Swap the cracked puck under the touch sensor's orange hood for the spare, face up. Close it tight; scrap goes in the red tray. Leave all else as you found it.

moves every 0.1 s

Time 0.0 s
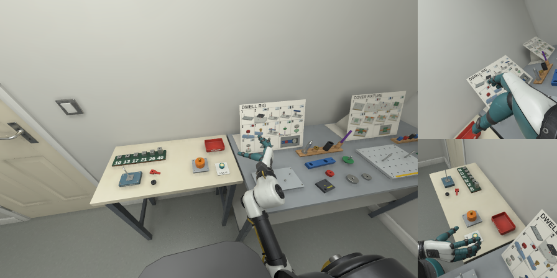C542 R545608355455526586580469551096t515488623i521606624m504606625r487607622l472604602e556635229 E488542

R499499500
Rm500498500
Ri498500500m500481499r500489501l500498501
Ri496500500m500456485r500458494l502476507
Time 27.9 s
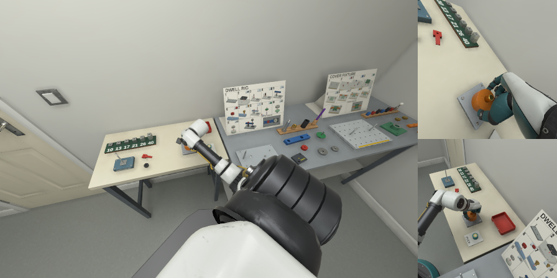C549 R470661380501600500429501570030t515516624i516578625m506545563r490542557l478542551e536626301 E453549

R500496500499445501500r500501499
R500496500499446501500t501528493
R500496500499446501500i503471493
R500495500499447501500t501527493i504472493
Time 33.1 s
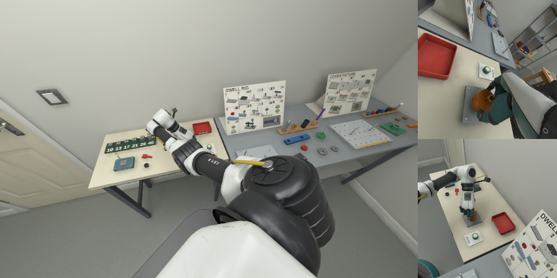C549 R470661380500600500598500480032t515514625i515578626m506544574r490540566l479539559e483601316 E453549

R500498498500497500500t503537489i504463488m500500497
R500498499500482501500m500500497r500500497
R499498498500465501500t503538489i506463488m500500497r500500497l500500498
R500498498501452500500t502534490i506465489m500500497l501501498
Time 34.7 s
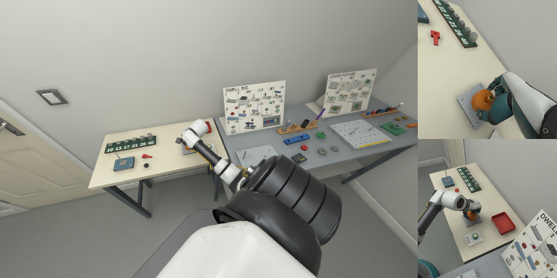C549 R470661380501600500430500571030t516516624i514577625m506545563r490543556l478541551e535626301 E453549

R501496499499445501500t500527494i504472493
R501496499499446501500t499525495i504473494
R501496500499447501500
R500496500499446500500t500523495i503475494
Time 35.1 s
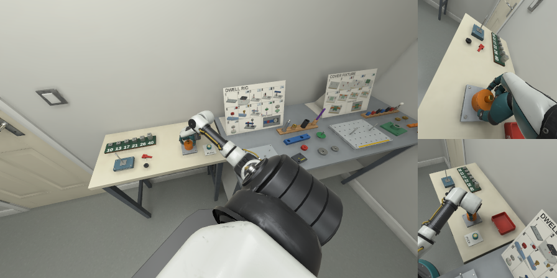C549 R470661380500600501400500506030t515516624i515578625m506545563r490543556l478541551e538617314 E453549

R500496500499445500500
R500496500499445500500t500522496i502476495
R500495500499450500500t500523495
R500495499500456500500i502474494
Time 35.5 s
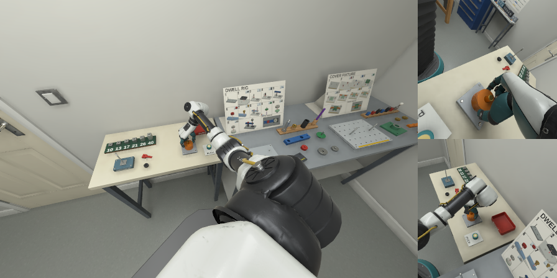C549 R470661380500600500421500439030t515516625i516578625m506545563r490543556l478541551e519608325 E453549

R500495499500461500500
R500495499500473500500
hold
hold
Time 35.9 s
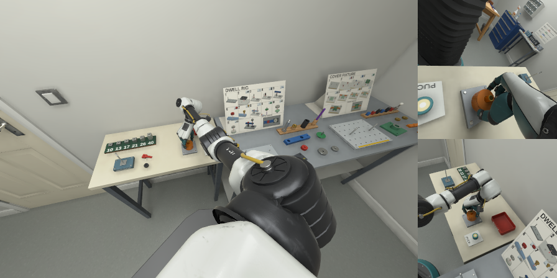C549 R470661380500600500449500414030t515516624i515578625m506545563r490543556l478541551e506599330 E453549

hold
R500496499t500513498i502485498
R500497499500502500500t500501500i500499500
R500498499500506500500t500498500i500502500
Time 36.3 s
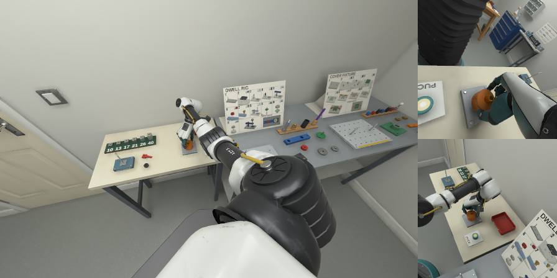C549 R470661380500600500448500414031t516516625i515578626m506545563r490543556l478541551e505599330 E453549

R500499499500513500500t500496500i500504500
R500499499500525499500t500491500i500507500m500499502r500499502l500499502
R501499498500536500500i500507500m500499506r500498504l500499503
R501498497500545500500t500496500i500503500m500498507r500496505
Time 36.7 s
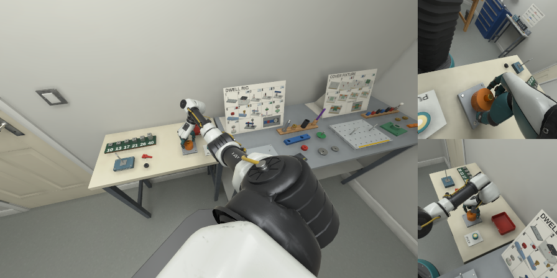C549 R470661380501600501425501434042t515508625i515585626m506544565r490542558l478541553e516606326 E453549

R501498497500551501500m500499507r500498506l501499505
R500498497500555501500m500500505r500500504
R500499497500556501500m500501504r500501503l500500503
R499498498500555501500r500500502l500500502
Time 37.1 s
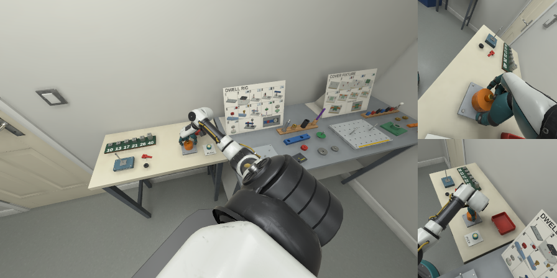C549 R470661380501600500400501499042t516508625i515586626m506543573r490541563l479540557e536616316 E453549

R499498499500555501500r500500502
R499499499500555501500r500500502
R499499499501557500500l500500501
R499499499501557500500
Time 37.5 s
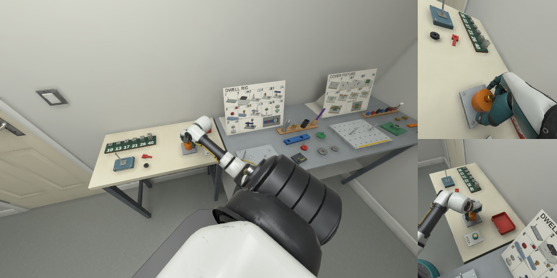C549 R470661380500600499420500559042t516508625i515586626m506544574r490540565l478540559e537625303 E453549

R499499499501558499500l500499501
R499499499500558499500
R499499500500558499500
R499499500500559499500
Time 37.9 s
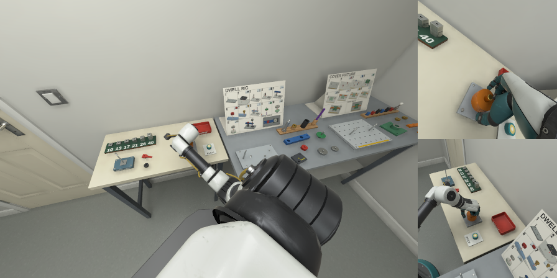C549 R470661380499600499493501600042t516508625i515586626m506544574r490541566l478539560e520629293 E453549

R499499499500559498500
R499499499500558498500
R499499499500558498500
R500498499500558499500
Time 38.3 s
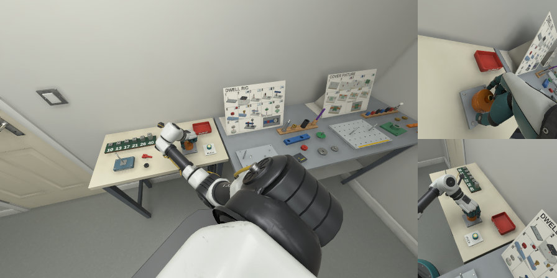C549 R470662380499600500565501576042t516508625i515586626m506544574r490541566l478539560e501624296 E453549

R500498498500559499500
R500498498500558499500
R500497498499554499500
R500497498499549499500
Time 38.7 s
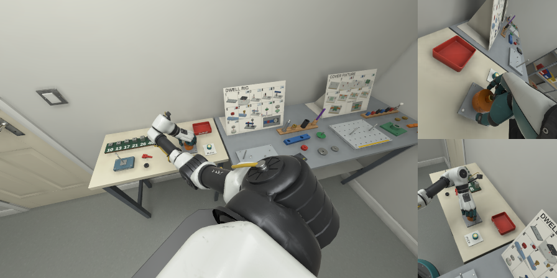C549 R470662380499600501600501509042t516508625i515586626m506544574r490541566l478539560e488610309 E453549

R501496498499534499500
hold
hold
R500498498500500500500
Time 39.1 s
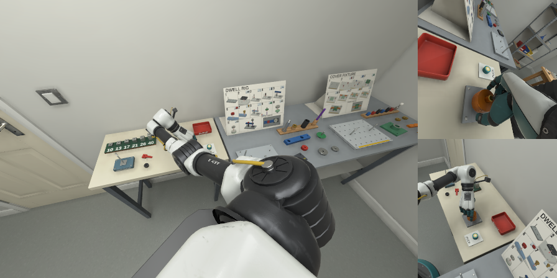C549 R470661380500600500598500479042t516508625i515586626m506544574r490541566l478539560e484601316 E453549

R500498498
hold
hold
Rt499504500i500496500
Rt499511500i500489500
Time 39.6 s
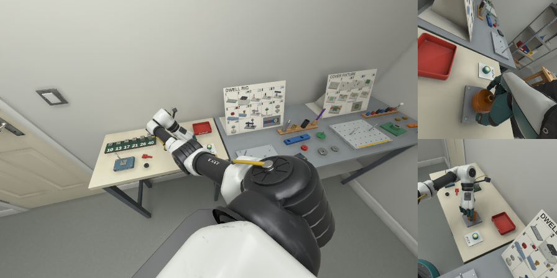C549 R470661380500600500598500479041t515508625i515585626m506544574r490541566l478539560e483601316 E453549

R500498498500499500500i500489500
Rt500502500i500497500
Rt501513498i501486498m500500498r500500498l501501498
R500498499501496500500t502527494i503472493m500500497r500500497
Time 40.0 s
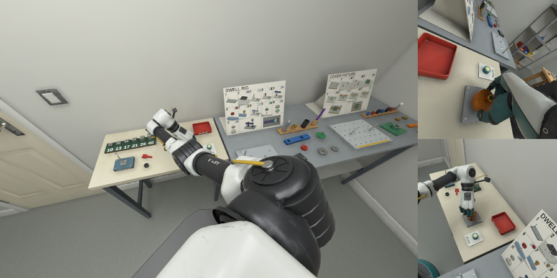C549 R470661380500600500598500480032t515515625i515578626m506544574r490541566l478539559e483601316 E453549

R500498499501481500500t503536489i505464488l501501497
R500498499500464500500t503535490m500500497r500500497
R500498499500451501500t503536489i505463487m500500497r500500497l500500498
R500497499500445501500t503534490i503465489m500500497l500500498
